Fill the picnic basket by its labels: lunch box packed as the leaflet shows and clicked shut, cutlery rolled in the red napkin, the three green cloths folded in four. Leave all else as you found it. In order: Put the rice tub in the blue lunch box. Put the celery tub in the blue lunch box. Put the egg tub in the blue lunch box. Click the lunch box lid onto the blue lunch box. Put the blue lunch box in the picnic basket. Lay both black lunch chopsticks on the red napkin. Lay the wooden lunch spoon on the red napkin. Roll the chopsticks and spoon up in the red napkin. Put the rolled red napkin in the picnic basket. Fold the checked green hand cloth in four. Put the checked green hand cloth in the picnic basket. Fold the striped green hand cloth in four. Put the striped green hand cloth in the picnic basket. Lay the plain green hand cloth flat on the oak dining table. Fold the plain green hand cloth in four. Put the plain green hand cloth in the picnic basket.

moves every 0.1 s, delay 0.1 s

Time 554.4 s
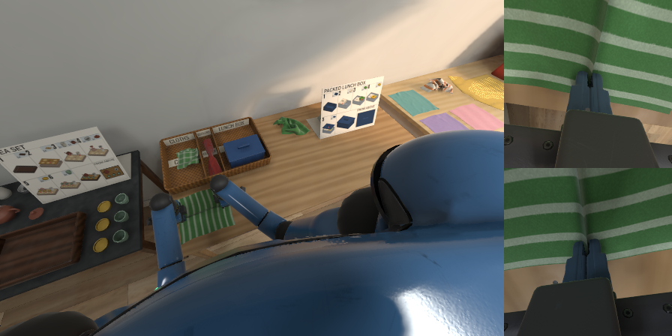C558 R470709324500600500464500593005e533651276 L417709305500600500536501407004e446652230

R501504500500500500495 L500504499500500500495
hold
hold
hold
hold
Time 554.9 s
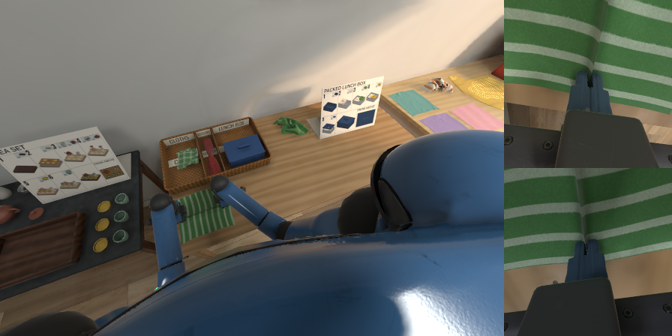C558 R470709324500600500464500593002e534651276 L417709305499600501536501407002e446653230

hold
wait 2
R500498501 L500498500
R500491502 L500491500
R499485503 L499485501
R500483502 L499483501
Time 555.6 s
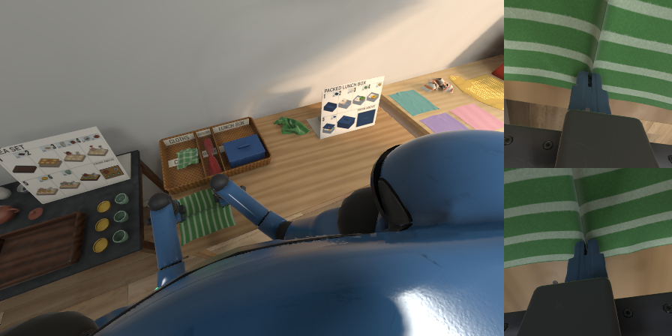C559 R470706324500600500464500593002e534651276 L418706305500600501536501407002e447652230

R500483501 L499483501
R500483502 L499483501
R499483504503500501500 L499483502503500501500
R498484505506500502500 L498484504506500502500
R499484505507500502500 L498484505507500503500
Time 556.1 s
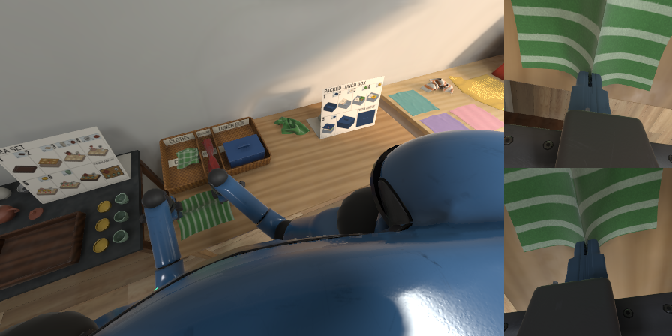C558 R470697326498600503464496593002e533650276 L417696306499600504536504407002e446652230

R499483506508500502500 L498483505507500503500
R498483506508500502500 L498483506507500503500
R498483506507500503500 L497483506507500503500
R498484506507500503500 L497484506507500503500
R497485507508500503500 L497485507508500503500
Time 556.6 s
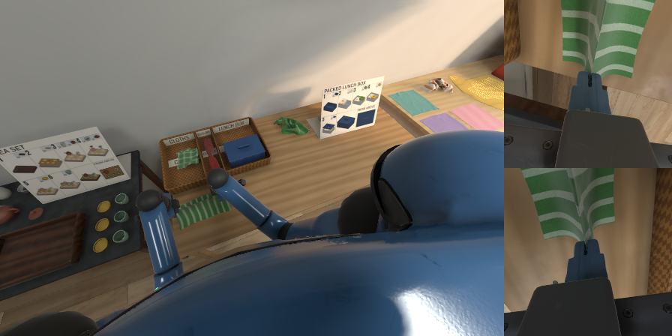C558 R468686330493598519465480591002e535651274 L416686309493598519536520409002e447653227

R497487509508500503500 L496487509508500503500
R497489510508500503500 L496488510508500503500
R496490511509500503500 L496490511509500504500
R496491512509500503500 L495491511509500504500
R496491512508500503500 L495491511508500503500
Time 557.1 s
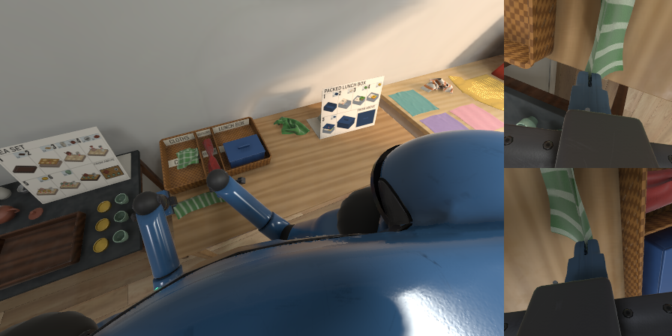C558 R466680335487593534466464587002e536651273 L413680315487593534534537413002e448653225

R496491511508500503500 L496491511508500503500
R496491511509500503500 L495491511509500504500
R496491511509500503500 L495491511508500503500
R498494507 L497494507505500502500
hold
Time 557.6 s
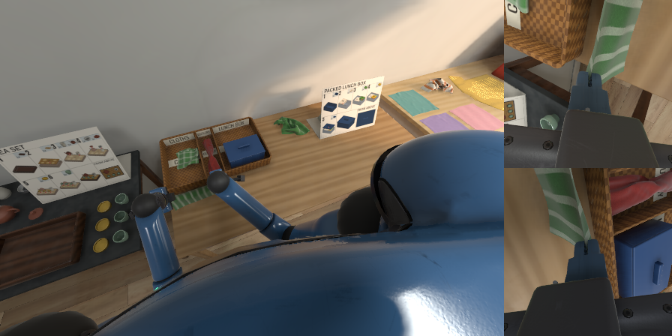C558 R464676341482587546468451581002e537652272 L411675321483587546531549419002e449652224

R500499500
hold
hold
hold
hold
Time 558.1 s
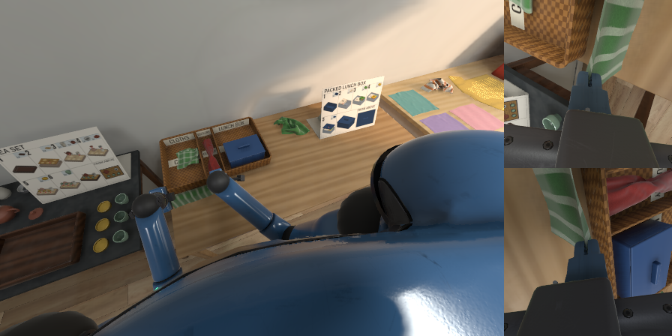C558 R464675341482587546468450581002e537652272 L411675321482587547531550419002e449652223

hold
hold
hold
hold
hold
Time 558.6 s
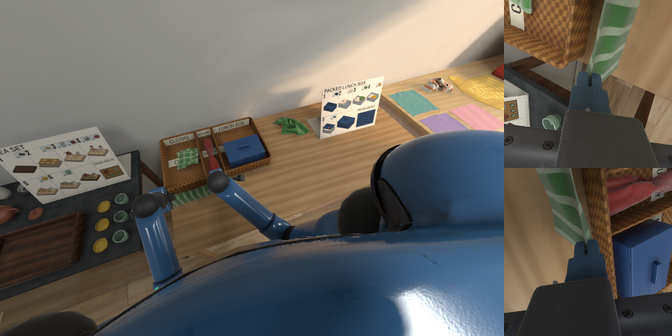C558 R464675341482587546468450581002e537652272 L411675321482587547531550419002e449652223

hold
hold
hold
hold
hold
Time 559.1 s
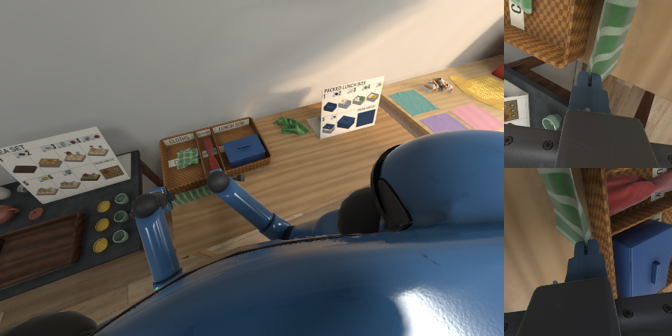C558 R464675341482587546468450581002e537652272 L411675321482587547531550419002e449652223

hold
hold
hold
hold
hold
R498502506503500501500 L498502505502500501500
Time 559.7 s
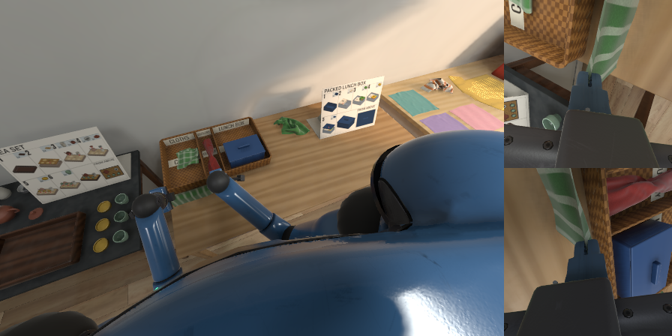C558 R464675341482587546468450581002e537652272 L411675321482587547531550419002e449652223

R496505511505500502500 L496504511505500502500
R496506511506500502500 L495505512506500502500
R497506509505500502500 L496507508505500502500
R499507505504500502500 L498508504504500502500
R501509501 L500508500
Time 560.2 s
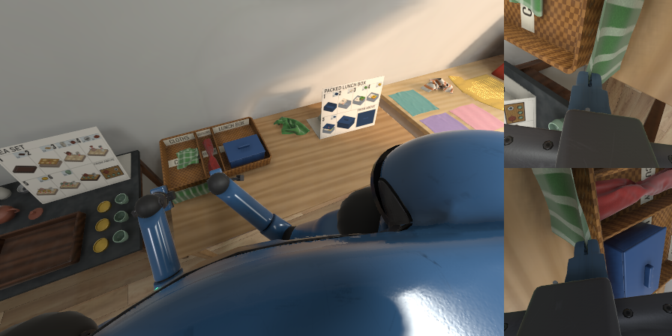C558 R462678346479582553470443577002e538652271 L409678325480582553529557423002e449652222

R502510496 L502509496
R503510494501500500500 L502510494501500500500
R503509492502500500500 L502509492502500501500
R504509490 L503509490
R505509489501501501500 L504508489501499501500
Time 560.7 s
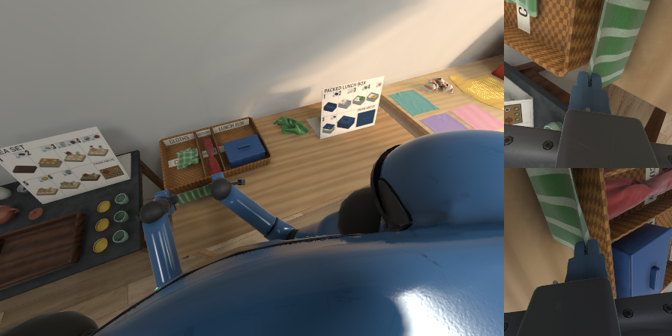C558 R463683343479581555470441575002e541652269 L410683323479581555529559425002e451652218

R505508488502501501500 L505508488502499501500
R505509488 L505508488
R505509488501500500500 L504509488
R505510488502500501500 L504510487502500501500
R505510488503500501500 L505511487503500501500
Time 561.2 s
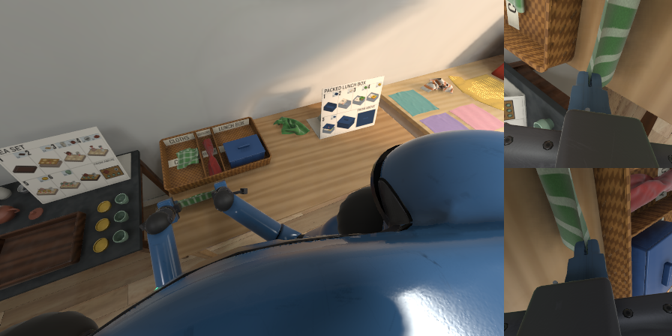C558 R465689336478579558472438573002e549653264 L413689316478579557529562427002e455650207

R505511487503499501500 L505511487503500501500
R506511487503500501500 L505511487503500501500
R505511487503500501500 L505511487503500501500
R505511487502500501500 L504511487503500501500
R505511489502500501500 L504510489503500501500
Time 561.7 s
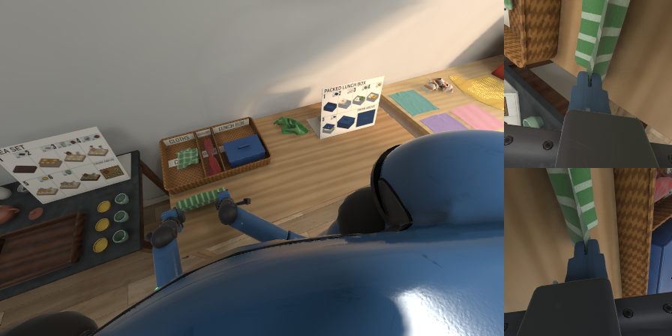C558 R468695329476575562473434570002e556652262 L416695309476575562527566430002e459647197

R504510490502500501500 L504510490502500501500
R504509491502500501500 L504510490502500501500
R504510491502500501500 L503509491502500501500
R504510491502500501500 L503509490502500501500
R503508492502500501500 L503509491502500501500
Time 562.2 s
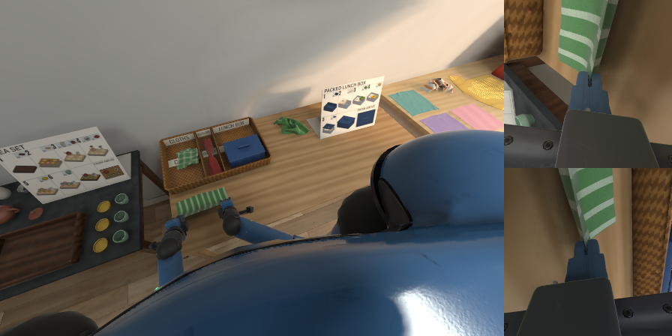C558 R470700324475572564474431567002e561652261 L418700304475572565526569433002e461645192

R502505495 L502506495
R501502498
hold
hold
hold
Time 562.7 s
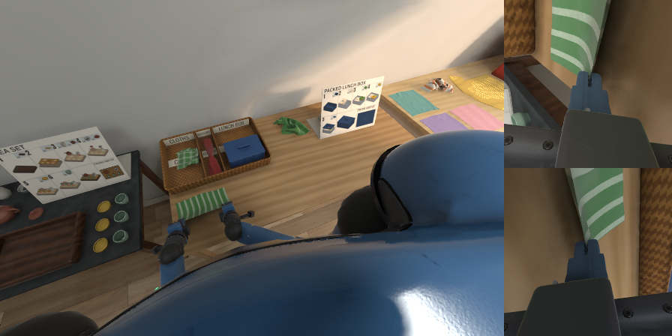C558 R471703322474571566475430566002e562651261 L419703302475571566526571434002e462644190

hold
L499499499
hold
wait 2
R501500499501500499510 L500500499500500500510
R501501499501500499512 L500501499500500500512
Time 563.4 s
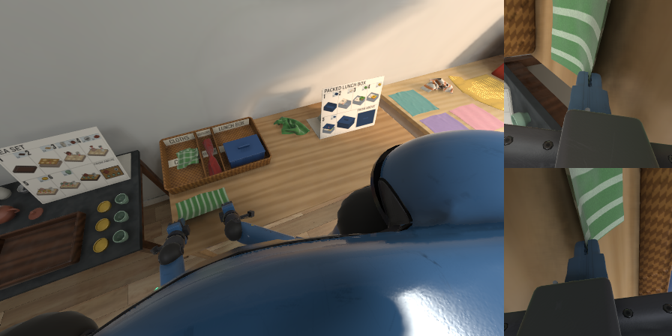C558 R471703322474571566475430566002e562651261 L419702302475571566526571434002e462644190

R501501499500500500500 L500501499
R500501499500500501519 L500501498500500501510
R501500498 L501500497
R502500496500500500500 L502500496
R502499493498500499500 L503499493499500499500
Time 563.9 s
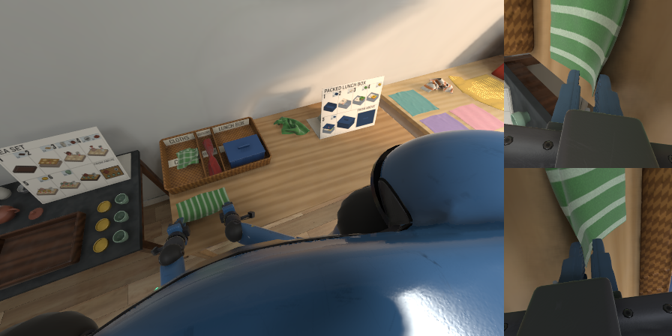C558 R472703321474571566475429566019e563651261 L419703301474571566525571434021e462643189

R503498490497500498500 L504499491497500498500
R504498489497500499500 L504498489496500498500
R505498488496500499500 L504497488497500499500
R506496490496500498500 L505496489497500499500
R507494492496500499500 L505495491496499498505
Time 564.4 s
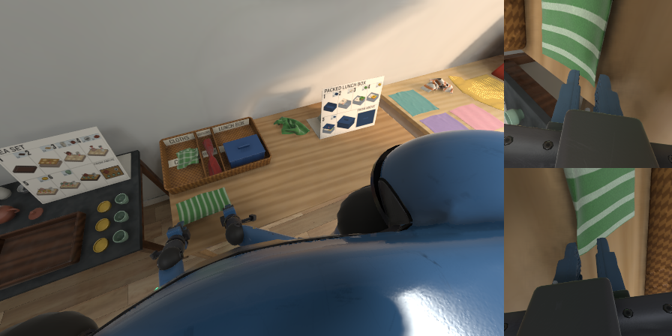C558 R474702316476574562473433569021e565651261 L421702295476574563527567431021e464641186

R510492496494502499500 L504492495495496496500
R513490501492504500503 L504490498495492493509
R514488505491505500500 L504488501495490491500
R516487506491505499505 L505486502494491491513
R516486507492505499500 L505486502494491492500
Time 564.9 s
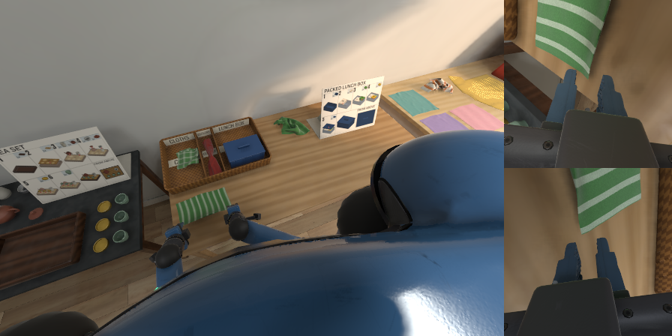C558 R480697315480582553476443579023e568650259 L423697293478582554541557429030e461642186

R516486507492505500500 L505486503494491492504
R515487507491505500500 L505488504494491491500
R515488507491505500500 L506490505495490491504
R514490508494505500500 L506493506496488492500
R513493508497505500503 L505496506496487494504
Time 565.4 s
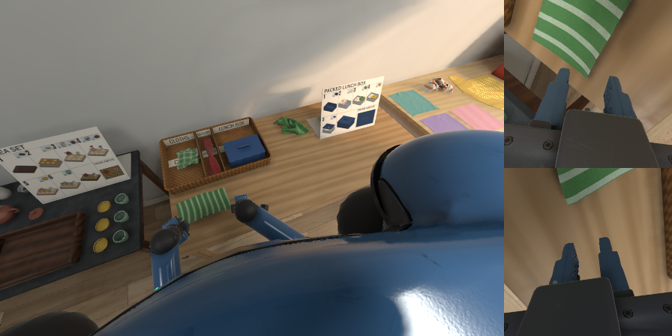C558 R489689319484591539485458590026e565650254 L427690295484590540564540434042e455647196

R514494509498506501500 L505498507497486495500
R515494510498508502500 L506500508497485495503
R516494511497508502500 L507500509497486495500
R518493513496509502500 L507500509497486495504
R519493514496510502500 L506501508498486494500
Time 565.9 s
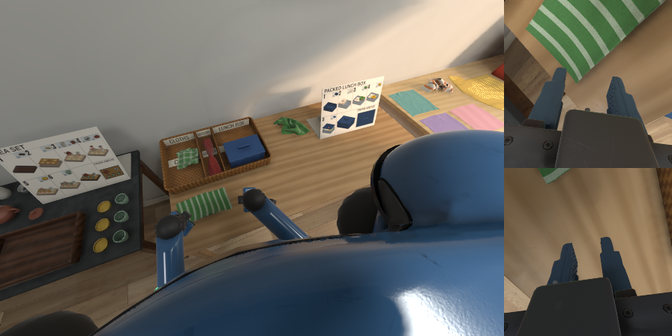C558 R497686324487592537496463593029e564650252 L430689299484594531581530450049e451649203

R520493514497510502500 L506501508498486494503
R521492514496510502500 L506501508497486495500
R521492514496510502500 L507500509497486495504
R521492515496510502500 L507500509497485494500
R520492514496510502500 L507500509498485494504
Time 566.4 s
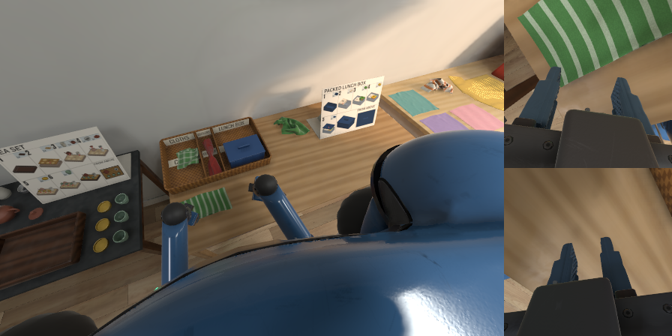C558 R509682332489594531518471594029e557651251 L434690304487597521596518477060e449652215

R519493513496510502500 L507500508498486495500
R518493513497510501500 L507500508497486495503
R516494512497509501500 L507501508497486495500
R515494511497507501500 L507500509497486494504
R514495509497506501500 L507500509498486494500
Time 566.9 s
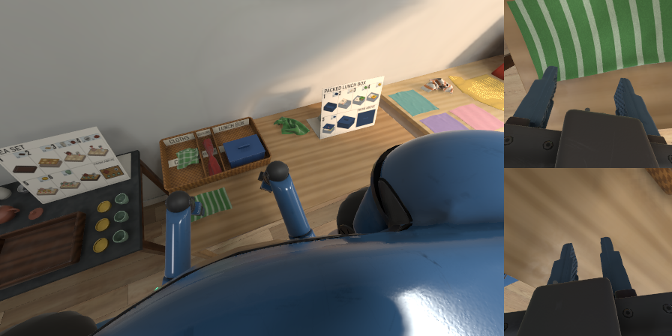C558 R518678339490596527534478591029e552652255 L437690308491599514600509501067e448652223

R511496508498505501500 L507500508498487495500
R507497504499503501500 L504500505498492497500
hold
hold
R499500500
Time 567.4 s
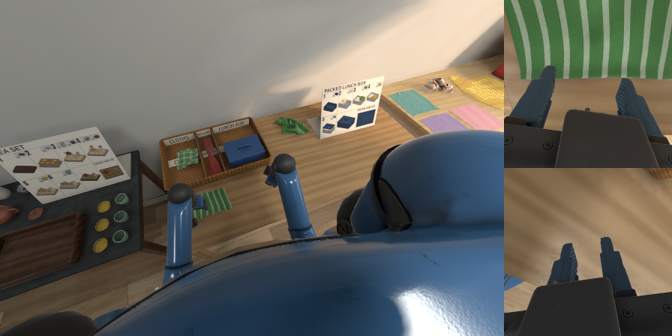C558 R523677342490597524541482589029e550652258 L440690312496599509598502519071e447652229

L500500500
L501505504499498500500
L502510507498496499497
L502513510497494498500
L501515512497493498500
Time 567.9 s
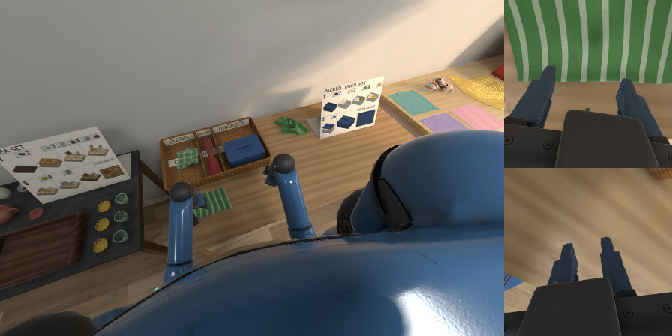C558 R523677342490597524541482589029e550652259 L440692313497600508598501522071e447652231

L501516513497494499500
L502516512497494499500
L502514510497494498500
L501511508498495498500
L501509505
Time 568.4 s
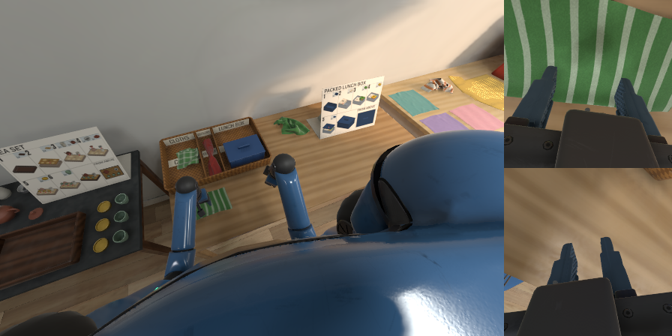C558 R523677342490597524541482589029e550652258 L441701320500600501594500534068e447652240

L500509502
L500510499500500500500
L500511499
L500511500
L500509500
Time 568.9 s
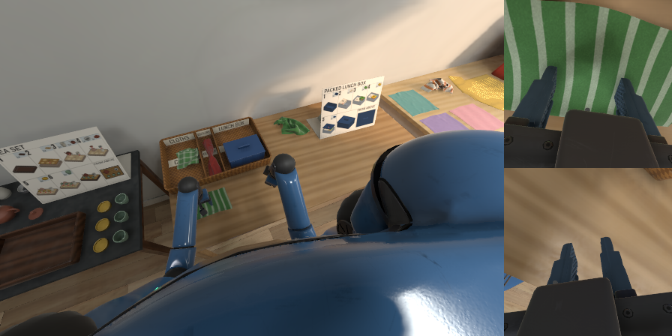C558 R523677342490597524541482589029e550652259 L441707321500600500593500536068e446651241

hold
R500500500 L500504499500500500497
L500504500500500500490
L500504499500500500490
L500504499500500500490
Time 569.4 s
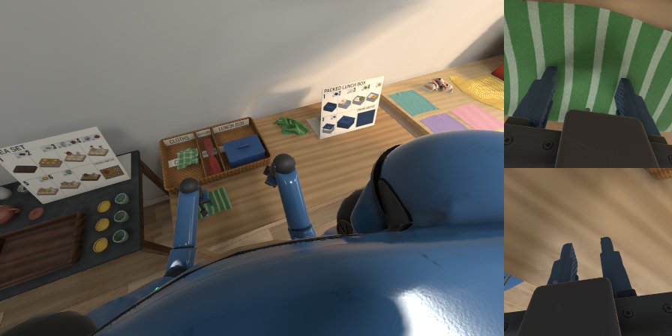C558 R523677342490597524541482589029e550652259 L441708321500600501593500536066e446651241

hold
L500504500499500500503
hold
L500504499500500500497
hold
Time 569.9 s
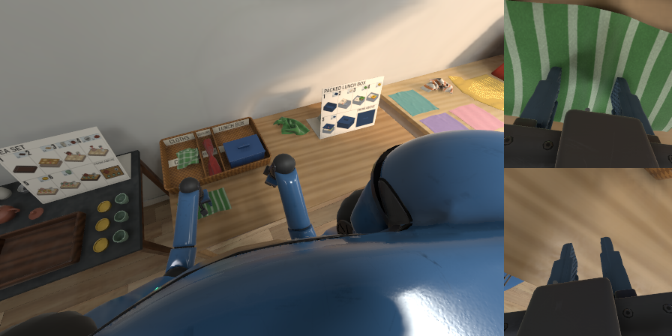C558 R523677342490597524541482589029e550652259 L441708322500600500593500536061e446651242

hold
hold
hold
hold
L500504499500500500493
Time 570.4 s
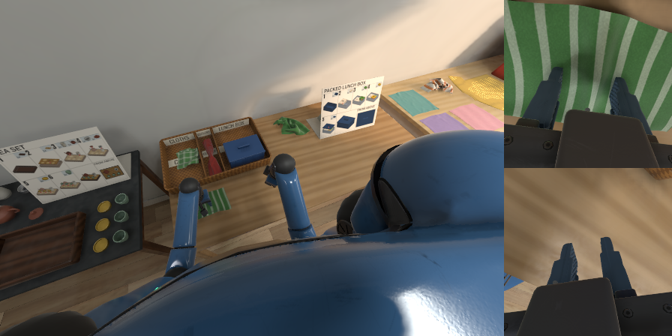C558 R523677342490597524541482589029e550652259 L441708322500600501593500536055e446651241

hold
hold
hold
L500504499499500500495
hold
hold
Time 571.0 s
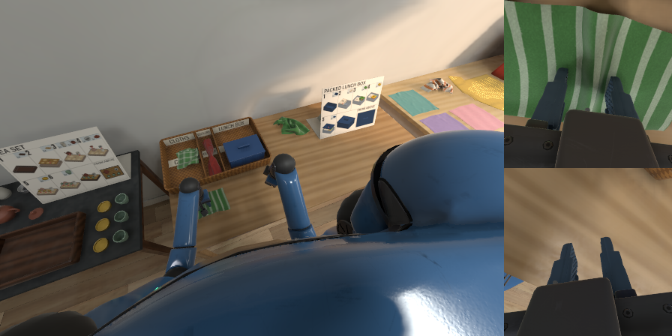C558 R523677342490597524541482589029e550652259 L441708322500600500593500536045e446651242

hold
L499504499500500500494
hold
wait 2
L500504499500500500495
hold
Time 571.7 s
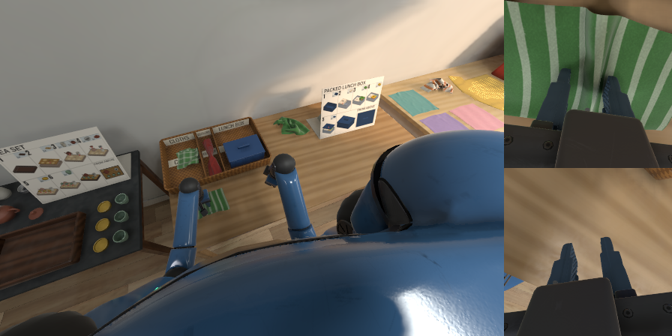C558 R523677342490597524541482589029e550652259 L441708322500600501593500536039e446651242

hold
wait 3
L500504499499500500490
L500504499499500500490
L500504499500500500490
hold
